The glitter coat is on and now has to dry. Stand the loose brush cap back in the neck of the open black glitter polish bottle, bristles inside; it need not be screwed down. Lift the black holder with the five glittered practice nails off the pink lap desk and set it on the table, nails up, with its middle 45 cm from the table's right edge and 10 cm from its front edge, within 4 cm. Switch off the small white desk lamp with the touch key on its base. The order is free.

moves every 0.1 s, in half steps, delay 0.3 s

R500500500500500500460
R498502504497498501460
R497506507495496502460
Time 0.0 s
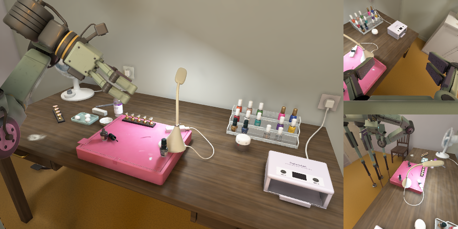C527 R476546376578562507519488403120e393537449

R493512516492494503460
R488518525487488505460
R484526535481484509460
R480532544476480509460
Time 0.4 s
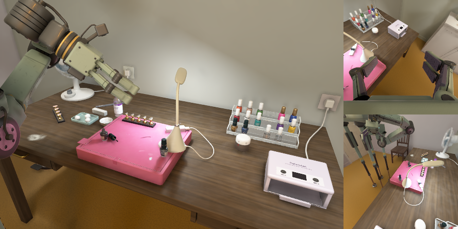C527 R476547377577563507521485403104e392538449

R477534547474478510460
R476534548473476512460
R478534549473476512500
R477536551473476512500e463550509
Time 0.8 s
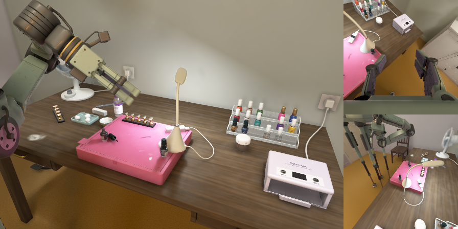C527 R472553385573568506534472410067e386545452

R476536548475476513500
R478534549475474511500
R478534549475474511500
R476536548475474513500
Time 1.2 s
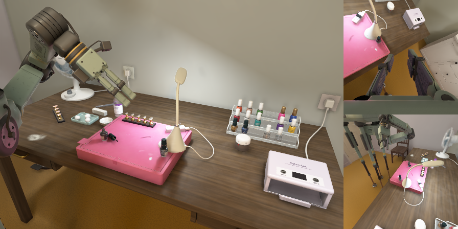C527 R467560394567574504550460423035e377555455

R476534548476474513500
R476536548476474513500
R479534547479474512500
R478534549479472512500e470532493
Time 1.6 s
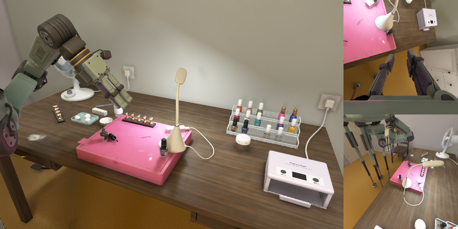C527 R462567405560580501566451443032e368565455

R476534548481472513500
R479534547481472513500
R479534547481472513500
R477534547483472514500
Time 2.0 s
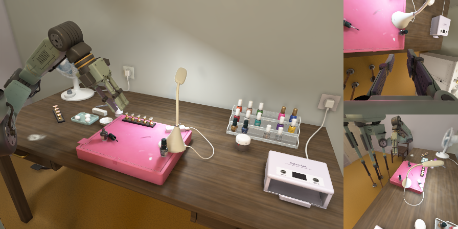C527 R456576417551586497581451470032e359572454

R476534548482470516500
R476534548482470516500
R478534549483470514500
R478534549484470515500
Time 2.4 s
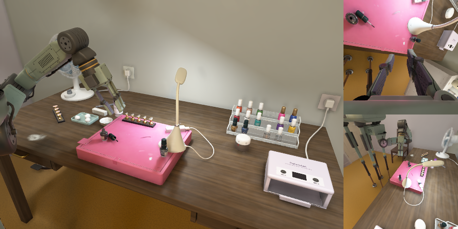C527 R451583427543590494590457495032e353577452

R477534547486470516500e476490489
R477534547486470516500e471474487
R476534548486470516500e476476489
R476534548488470517500
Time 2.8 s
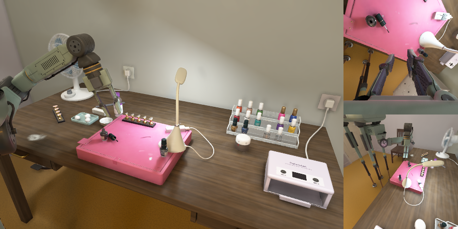C527 R446591438534594491592468521032e348579450

R478534549488470517500
R479532547488470517500
R479532546489470515500
R480530539490474513500
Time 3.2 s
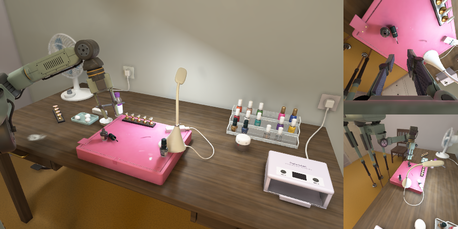C527 R442598447526596488589481542032e343575447

R484528530493480510500
R490530522494486508500
R494530513498492505500
R498526505499496502500
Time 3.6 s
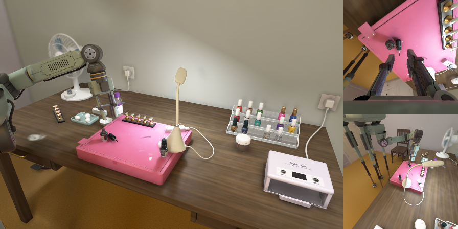C527 R436606458518597483578497563032e342575447

R500516500
R500508500
hold
hold
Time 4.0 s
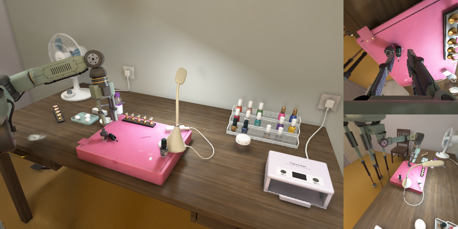C527 R435611460516597482574500567032e342576447

hold
R500506504
R501516512
R500532520500502500500
R501546522
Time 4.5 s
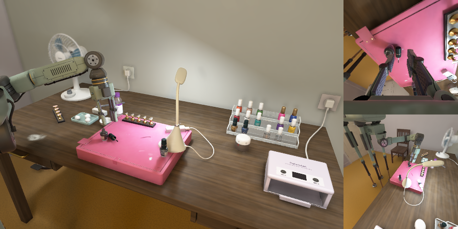C527 R435612460516597482574500567032e342577447

R502552516
R501550507e499532497
R503534499
R509520491
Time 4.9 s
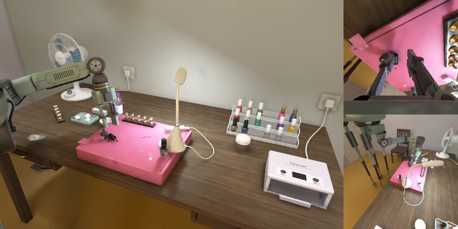C527 R436620464516597481575500566032e342580447

R514506484
R519502478
R519500478
R519500478
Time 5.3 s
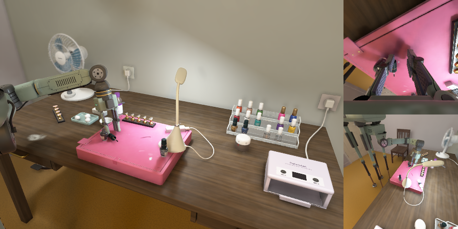C527 R437627463516597482575500566032e343585447

R517500481
R513498486
R505492494
R500484500
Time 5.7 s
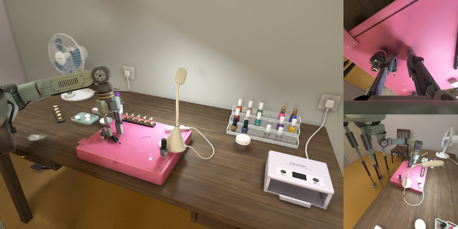C527 R441627459516597482575500566032e345585448

R496472505
R497462503
R499460493498500499500
R502464481495500496500
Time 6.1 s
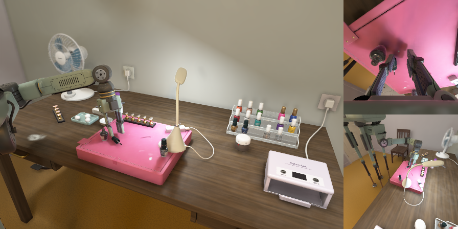C527 R442624458516597482575500566032e346584448

R502476470493500492500
R503484464491500491500
R501490468490500493500e495518496
R500494480494500495500
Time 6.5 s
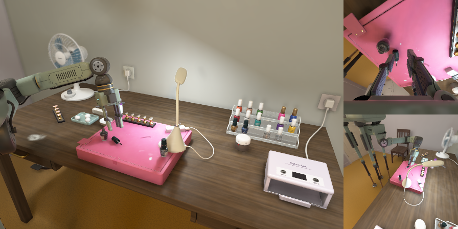C527 R442616455518596480575500567032e346580448

R500500489
hold
hold
hold
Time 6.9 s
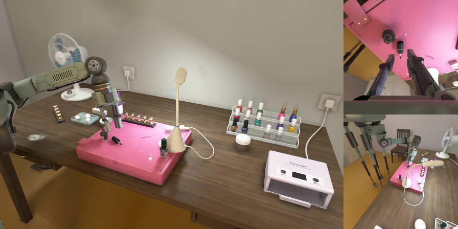C527 R442614449523594475575500567032e344583447

hold
R499508502
R499518502
R497532501
R497542501500498500500
R499542502
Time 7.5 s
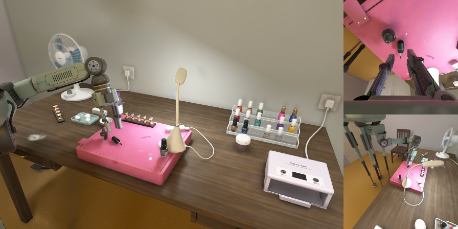C527 R442615449523594475575500566032e343584447

R499532502
R500524500
R500516500
hold
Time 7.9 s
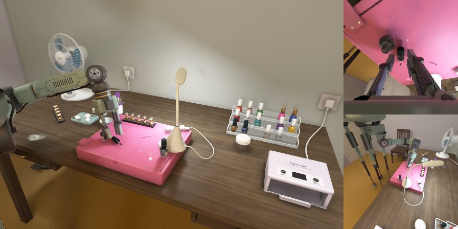C527 R442622449523594475574500567032e342588446

hold
R500500500500500500481
hold
hold
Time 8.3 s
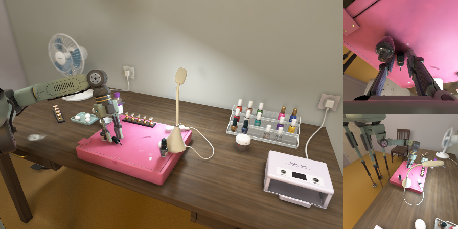C527 R442627450523594475574500567032e342589445

hold
hold
hold
hold
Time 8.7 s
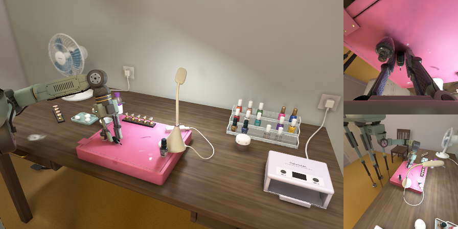C527 R442627450523594475574500567025e342589445

R500500500500500500493
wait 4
R500490500
R500478500
R498462499500502500500
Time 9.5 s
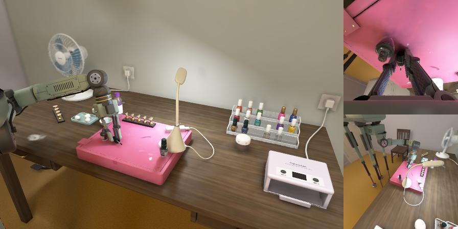C527 R442627450523594475574500567019e342589445

R498450499501504498500e505484504
R499456502504506495500e497488501
R497470501506510492500e495494498
R496480500510516487500
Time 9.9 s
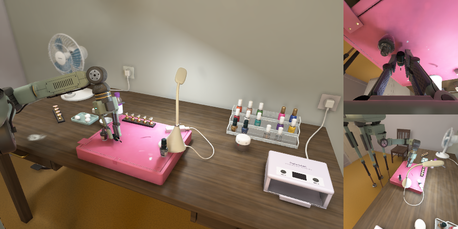C527 R442622450523594475574500567019e342587446

R495488502514522484500
R493492501515524481500
R493494501515526481500
R493494501517526481500
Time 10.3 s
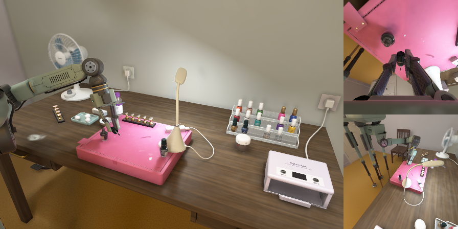C527 R441615450527594478579492561019e341586445

R493492501518526480500
R493492501518526480500
R493492501517526481500
R493492501519526482500
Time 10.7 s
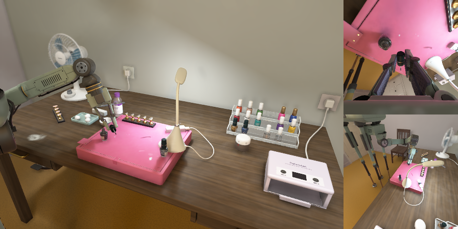C527 R440613450536592483587474542019e336591441

R494492499520524480500
R493492501520524480500
R493492501521524483500
R493492501521524483500
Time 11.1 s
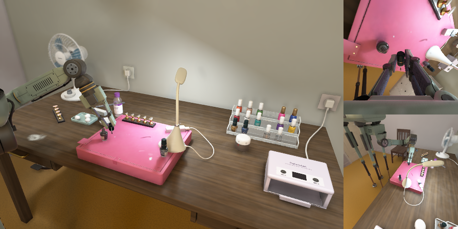C527 R438611450546588488588456520019e331597436

R491492500523524484500
R493492501523522484500
R493492501523522482500e494540471
R493492501525522483500e495540472
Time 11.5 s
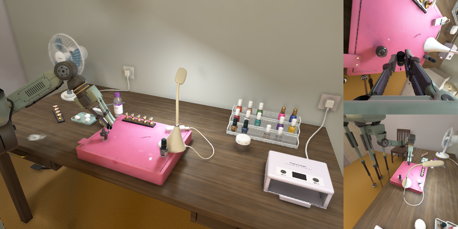C527 R436610450556582492582443496019e327604431

R493492501524522485500e495538472
R494492499526522486500
R493490501527520484500
R493490501527518484500
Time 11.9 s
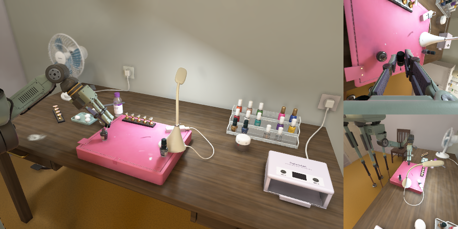C527 R435608451564576496573437475019e325612424

R491492500526518486500
R491492500528520486500
R493490501531520485500
R493490501531518485500
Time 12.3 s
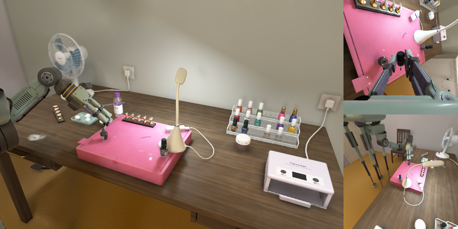C527 R433606451573568501558437449019e325620418

R493492501530516487500
R493492501530514487500
R493492501530514487500
R491492500532514488500
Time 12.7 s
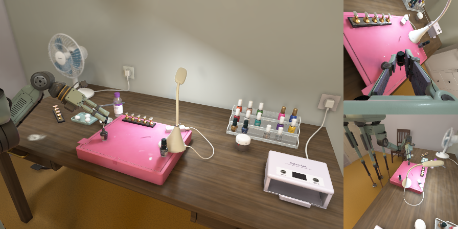C527 R431604451580559504543446428019e326627411

R491490500532514488500
R493490501533514486500
R493492501532514488500
R494492499532512488500
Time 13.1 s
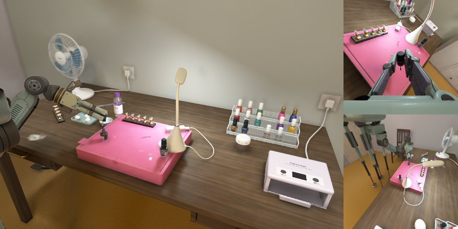C527 R430602451586551507532459415019e328635404

R493490501532512488500
R493492501527510488500
R496498500522508490500
R496508498516506494500
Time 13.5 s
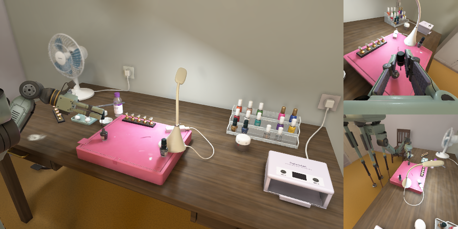C527 R428600451591540510518482403019e332642398

R497518501510504498500
R499524502
R501522498500502500500
R501512498
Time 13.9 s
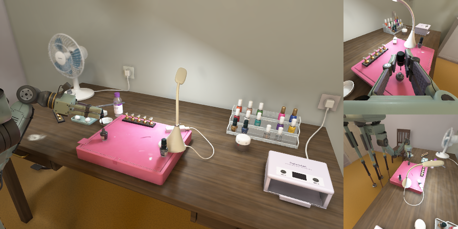C527 R427599451594532510512497401019e337648393

R500504500
hold
hold
hold
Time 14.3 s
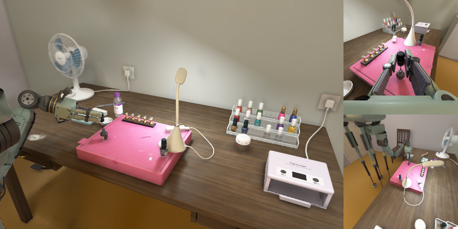C527 R427604451595530510510500401019e340651390

R500502500
R502506501
R502508501
R502510501
R500510500
R500510500
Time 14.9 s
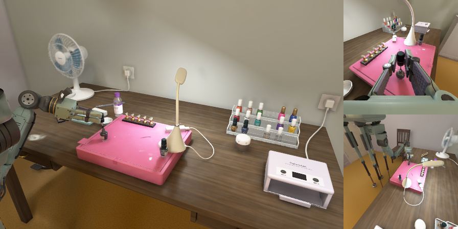C527 R427604451595531510510500401019e341651390

R500510500
R500512500
R500512500
R500510500
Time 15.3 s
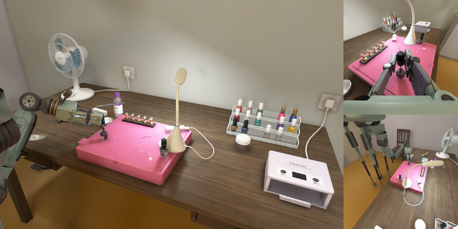C527 R427606451595531510510500401019e343653388

R500510500
R499510502
R499510502
R500510500
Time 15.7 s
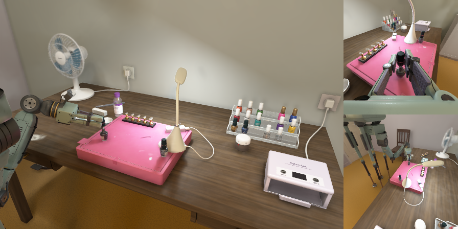C527 R427609451595531510510500401019e345654386

R501510498
R501512498
R500510500
R500510500
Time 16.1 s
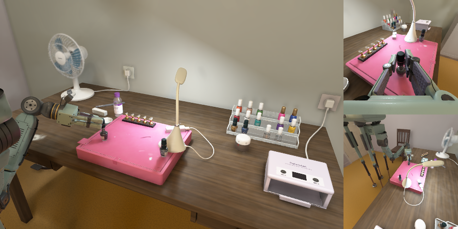C527 R427611452595531510510500401019e346655385

R500510500
R500510500
R500512500
R500512500
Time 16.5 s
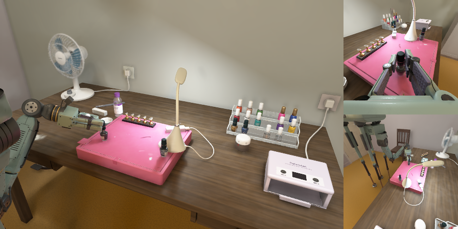C527 R427613451595531510510500401019e349657383

R500508500
R500500500
hold
hold
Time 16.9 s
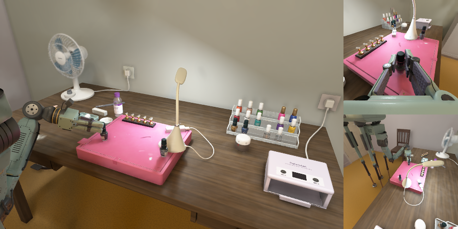C527 R427615451595530510510500401019e351658381

hold
hold
hold
R500500500500500500515
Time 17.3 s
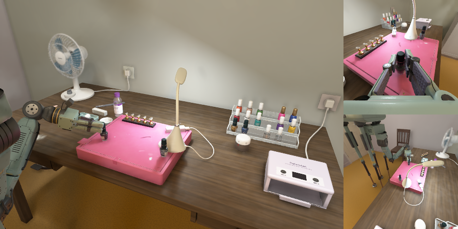C527 R427615451595531510510500401019e351658382

hold
hold
hold
hold
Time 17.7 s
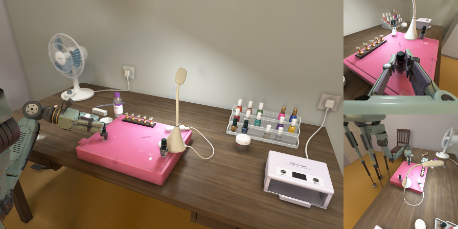C527 R427615451595531510510500401021e351658382

hold
R497496501
R494488499
R488472501
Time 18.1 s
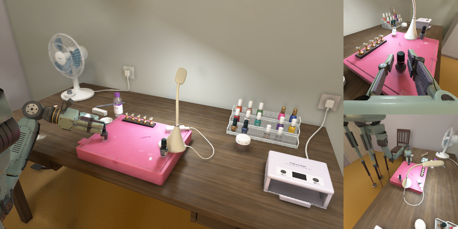C527 R427615451595531510510500401034e351658382

R483454503501500503500
R490444508503502508522
R507446519504506515500
R527450532505508522500
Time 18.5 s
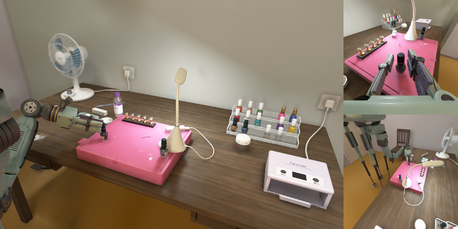C527 R426612451595531510510500401034e347656383

R542452543506510529500
R549454546507510532500
R552462550507510532500
R554474551507512534500
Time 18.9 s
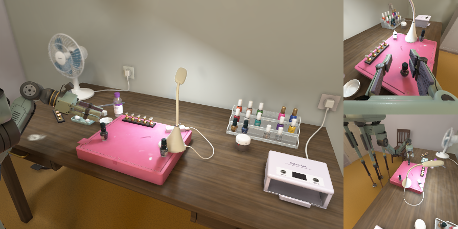C527 R426602454592539507507503400043e331639402

R556486552507514534500
R554498551507514534500
R552510550504516535500
R551524552504516535500
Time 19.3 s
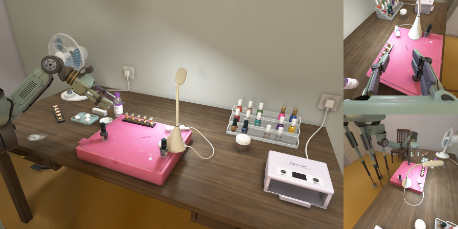C527 R438592466578563501495508400056e330611430

R551538552503516532500
R550546549501516531500
R547552546501516531500
R539552540501514527500
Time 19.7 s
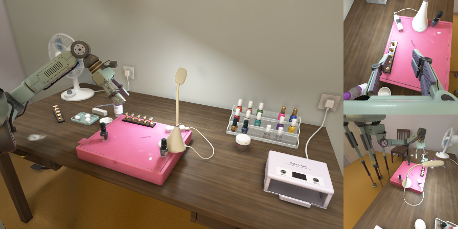C527 R449594477558581495480508402056e344591446

R528552530502512521500
R517546521502508514500
R507536510
R501524503
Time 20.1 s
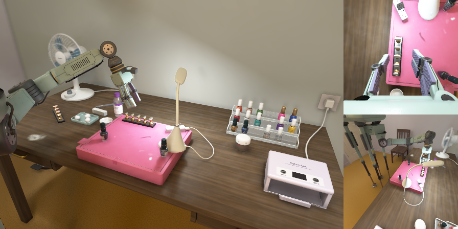C527 R460604487538592488467502405056e362582455

R499512502
hold
R500500500
hold
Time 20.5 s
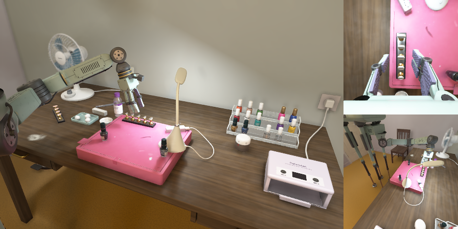C527 R462612490532594488464500407056e367582456

hold
R500510500
R501522498
R501540498
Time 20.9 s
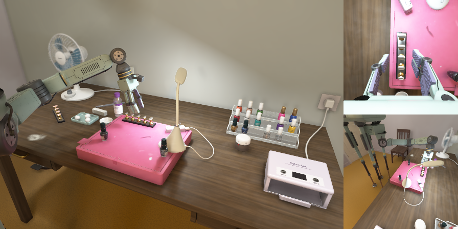C527 R462612490532594488464500407056e367583456

R500554500
R500550500
R500540500
R498528499
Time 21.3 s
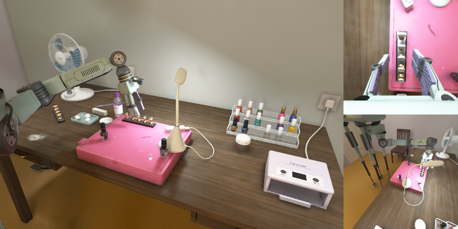C527 R462617490532594488464500407056e367585455

R498520499
R500510500
hold
R500500500500500500468
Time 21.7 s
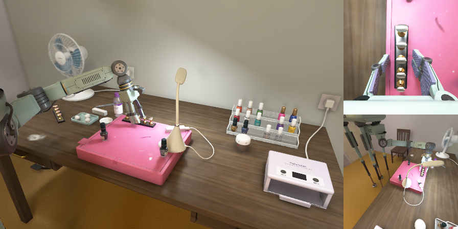C527 R462626489532594488464500407056e366590454

hold
hold
hold
hold
